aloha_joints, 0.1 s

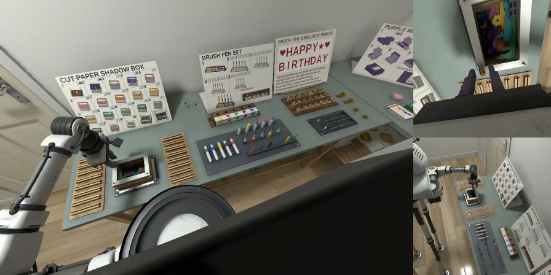R joints -91 78 87 115 -80 -96 68, 616 245 80, 2 -1 -100, -100 1 -2, 30. Torso joints 664. Base. Camera 238 -24 638, 54 -19 -82, -33 -94 0
[-1.591, 1.353, 1.524, 2.004, -1.392, -1.681, 1.184, 0.27, 0.664, 0.000, 0.000, 0.000]

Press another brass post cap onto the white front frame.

[-1.559, 1.381, 1.485, 2.032, -1.445, -1.708, 1.121, 0.27, 0.665, 0.000, 0.000, 0.000]
